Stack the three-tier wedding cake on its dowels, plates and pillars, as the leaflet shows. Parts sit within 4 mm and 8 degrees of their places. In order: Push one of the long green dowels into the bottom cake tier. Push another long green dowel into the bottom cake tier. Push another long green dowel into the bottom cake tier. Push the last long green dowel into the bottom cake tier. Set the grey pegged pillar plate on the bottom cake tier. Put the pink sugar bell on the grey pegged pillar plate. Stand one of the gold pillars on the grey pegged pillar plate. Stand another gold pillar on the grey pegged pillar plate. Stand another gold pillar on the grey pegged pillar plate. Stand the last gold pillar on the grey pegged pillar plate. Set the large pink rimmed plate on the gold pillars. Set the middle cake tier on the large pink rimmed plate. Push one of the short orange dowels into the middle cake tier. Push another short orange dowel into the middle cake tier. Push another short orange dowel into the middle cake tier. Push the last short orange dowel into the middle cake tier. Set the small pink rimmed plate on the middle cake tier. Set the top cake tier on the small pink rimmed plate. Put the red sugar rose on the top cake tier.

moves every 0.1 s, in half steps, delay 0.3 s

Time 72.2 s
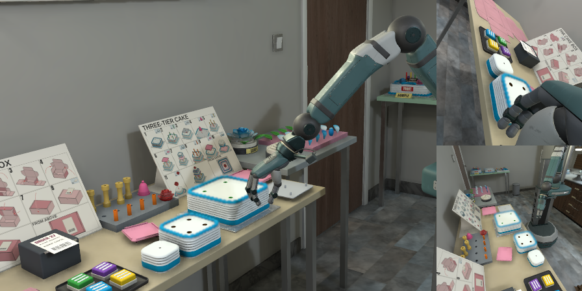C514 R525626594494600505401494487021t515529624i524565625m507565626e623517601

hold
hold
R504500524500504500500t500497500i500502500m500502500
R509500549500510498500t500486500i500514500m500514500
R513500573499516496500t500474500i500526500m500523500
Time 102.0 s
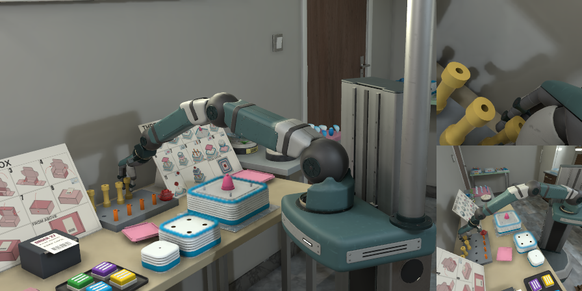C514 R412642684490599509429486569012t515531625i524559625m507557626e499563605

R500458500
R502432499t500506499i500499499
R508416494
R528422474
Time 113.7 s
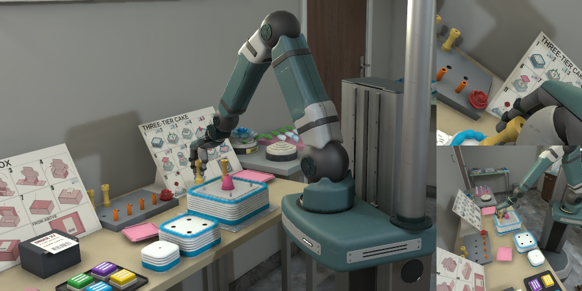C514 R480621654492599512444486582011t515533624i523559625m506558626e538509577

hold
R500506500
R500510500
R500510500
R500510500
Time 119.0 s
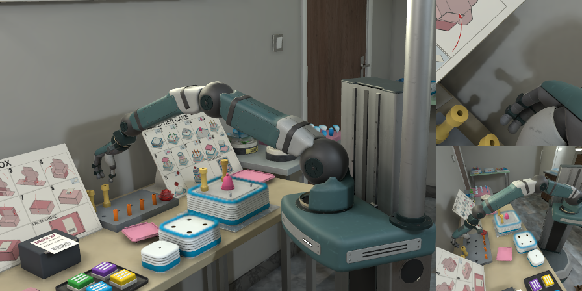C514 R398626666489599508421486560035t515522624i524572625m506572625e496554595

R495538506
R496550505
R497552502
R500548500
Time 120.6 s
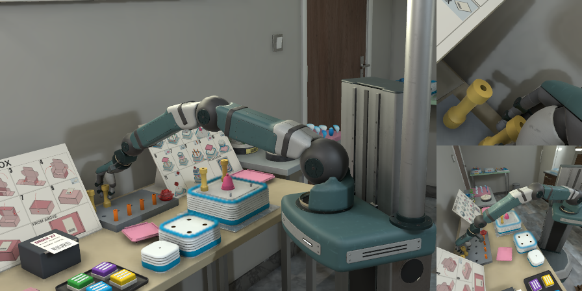C514 R396642667489599509421486560012t515532625i524560626m506559626e493564598

R502480499t501506498
R500454500
R500424500
R502404499
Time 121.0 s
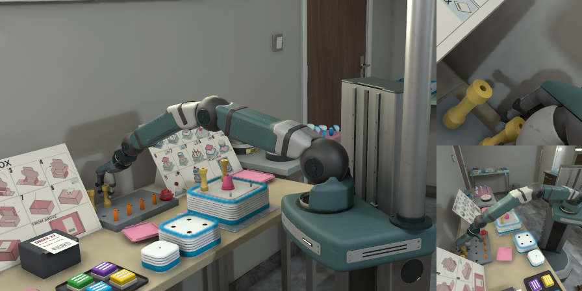C514 R397642667489599508421486560011t515532625i524558625m506558626e493564598

R512396499
R525398497500502500500
R552414496500504500500
R580438493500508500500
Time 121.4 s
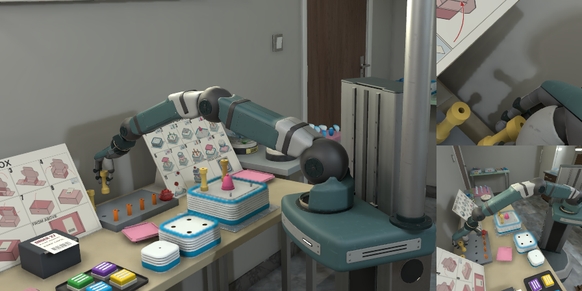C514 R397624667489599509421486560011t515533624i524559625m506559626e496552595

R598460492499510498500
R607478493499510498500
R610492494499510498500
R611500492499512498500
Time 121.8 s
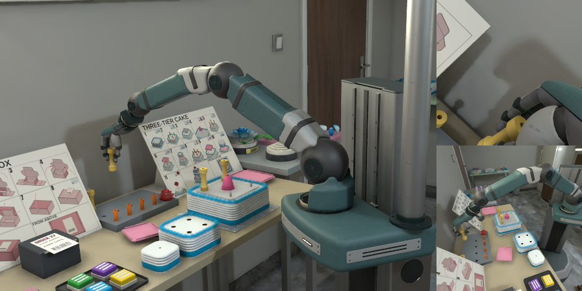C514 R410607666489599509424485563011t515533624i524559625m506559626e508533590

R611502492499512498500
R611502492499512498500
R612500494499512498500
R612500494499514498500
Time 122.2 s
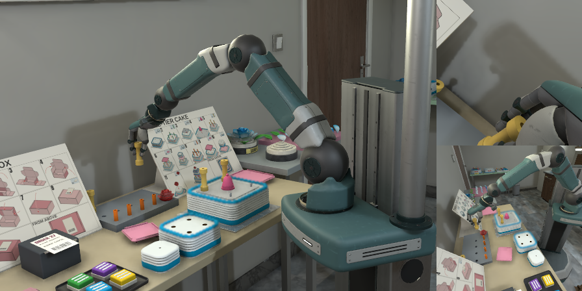C514 R434606664489599510430486570011t515533624i524559625m506559626e521519585

R612502494499514498500
R612502497499516498500
R612500497500516500500
R612500494500518500500
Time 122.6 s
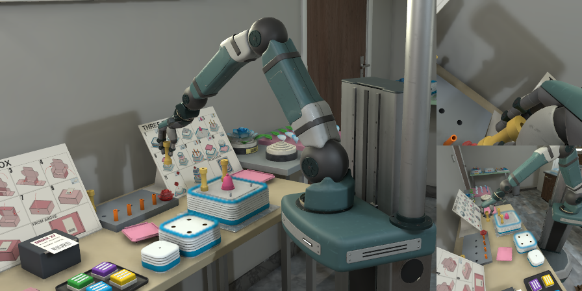C514 R458606662491599511437486576011t515533624i524559625m506559626e534511578

R612502494499518498500
R614502496499520498500
R612500497499520498500
R609504496500520497500
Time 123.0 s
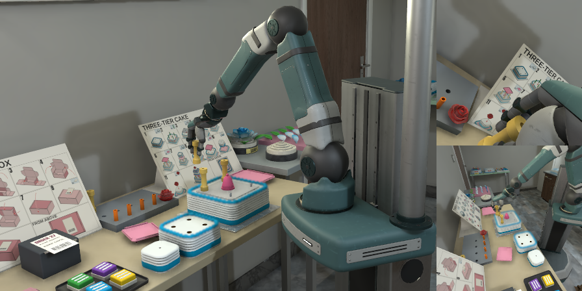C514 R479606660491599512446485583011t515533624i524559625m506559626e542506572

R592520497500518497500
R573538498499514498500
R558554502499512498500
R550558500500510500500
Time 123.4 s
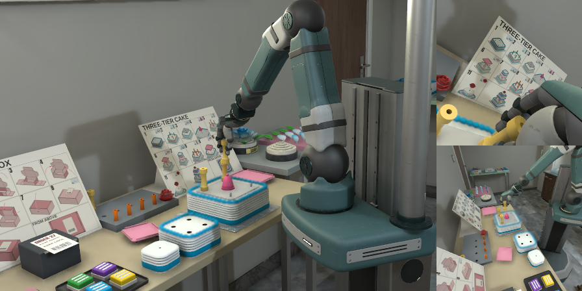C514 R503606658494599513459486590011t515533624i524559625m506559626e550503565

R540552500500508500500
R532540499500506500500
R520522500
Rt500503499i499498499
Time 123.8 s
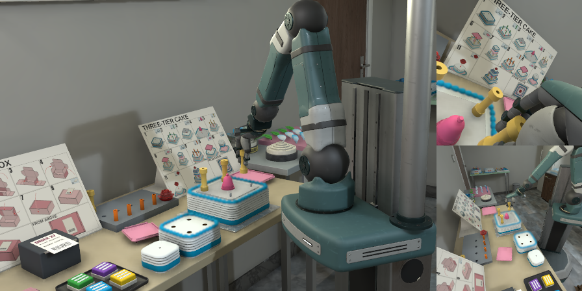C514 R516616658495599513468486594011t515533624i524559625m506559626e551504568

R503500500500500500500
hold
hold
R501504502
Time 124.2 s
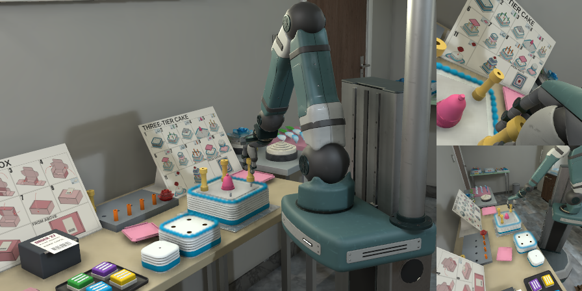C514 R520622658496599513470486595011t515533624i524559625m506559626e551505572

R501508502
R501510502500500500500
R500510500
R500512500
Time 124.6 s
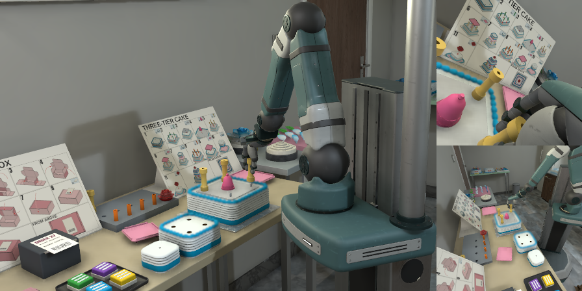C514 R520622658496599513471486595011t515533624i524559625m506559625e551505572

R500512500
R498514501500496497500
R497512500501492494500
R497506500
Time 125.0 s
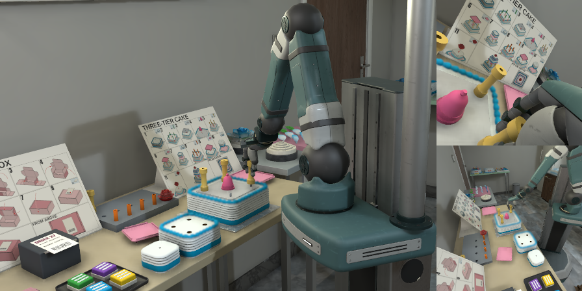C514 R520625658496599513471486595011t515533624i524559625m506559625e550506575

R498502501499498498500
R500500500
R500500500500500500500
Rt499503500i500499500
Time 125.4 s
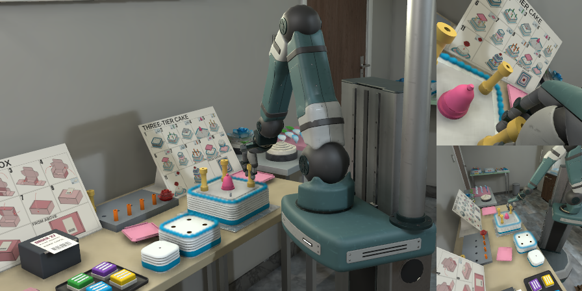C514 R520627658498599514467487593011t515533624i524559625m506559625e549507577

Rt500501500m500499500
Rt500499500i500501500m500501500
Rt500497500i500503500m500503500
Rt500495500i500506500m500506500
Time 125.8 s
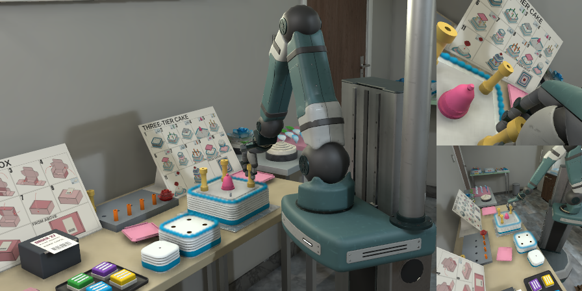C514 R520627658498599513467487593012t515533624i524559625m506559625e549507577

Rt500488500i500512500m500514500
Rt500491500i500510500m500512500
Rm500508500
Rm500502500
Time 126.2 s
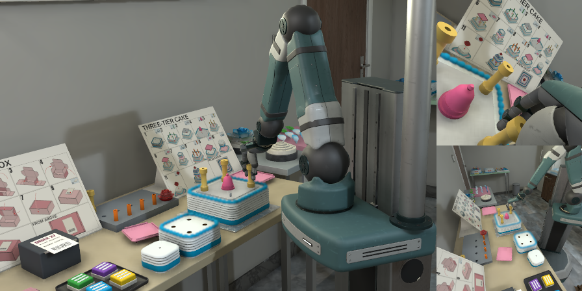C514 R520627658498599513467487593019t515529625i524563625m506563626e549507577

hold
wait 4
R500474500
R499448498
R493436498500498500500
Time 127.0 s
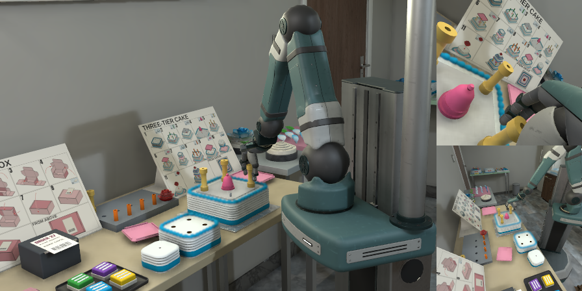C514 R520627658498599513467487593036t515521624i524572625m506573626e549507577

R480438500500496500500t500501500
R444462499500488500500
R412486498500480500500
R393500497500478500500
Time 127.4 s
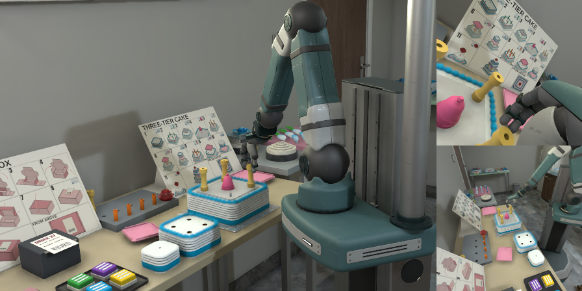C514 R519616658498599513466487593036t515521624i524572625m506573626e552504567

R390502496498478501500
R389500495500480503500
R386500494500480503500
R386502494501480502500
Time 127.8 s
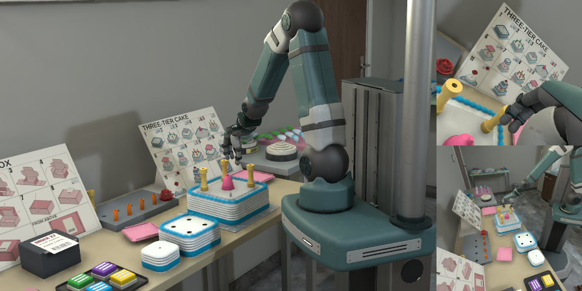C514 R503613658497599513455487588036t515522624i524572625m506573626e548504569

R386502494501480502500
R387502491500482503500
R387502491498484501500
R386500494500484503500
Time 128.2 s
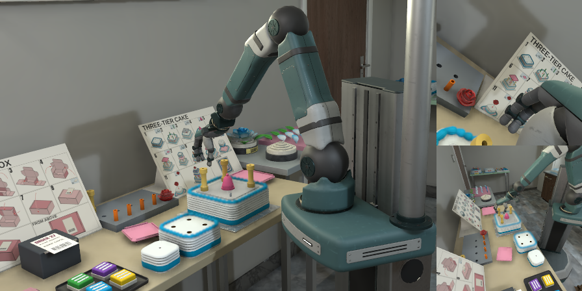C514 R476613657494599512440487579036t515522624i524572625m506573626e538509576

R389500495501484502500
R388500493501486502500
R388500493500486503500
R389502495500488503500
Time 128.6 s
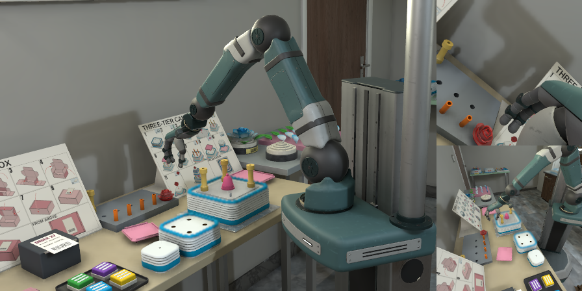C514 R455613656492599511432487572036t515522624i524572625m506573626e529513579

R389502495500488503500
R391502494501488502500
R392504495501490502500
R392510495500490503500
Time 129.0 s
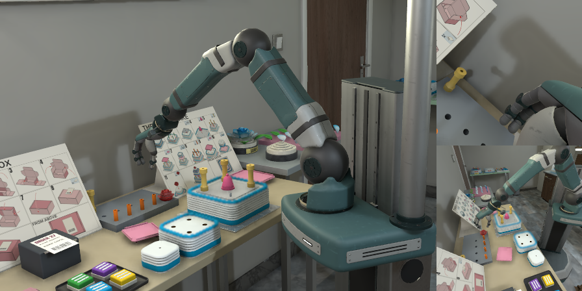C514 R428613655491599509424487564036t515522624i524572625m506573626e514523585

R394520494500492503500
R402536495500492503500
R416548497501492502500
R442548498
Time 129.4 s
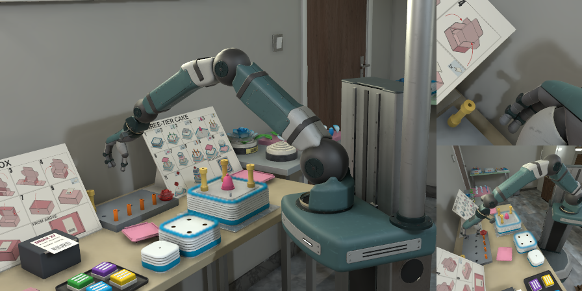C514 R408614654490599508420487558036t515522624i524572625m506573626e504533587

R466540498501498502500
R486522501
R496508501
hold
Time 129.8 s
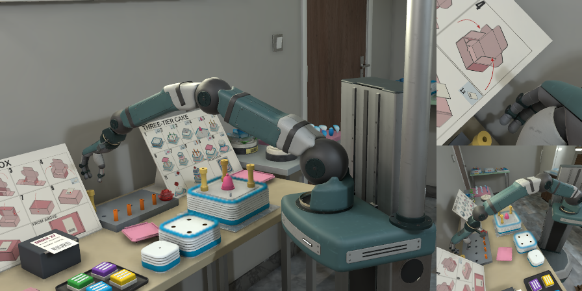C514 R389624653489599507417487554036t515522624i524572625m506573626e492554591

R502500499500500500500
R500504500
R497520502
R495538506
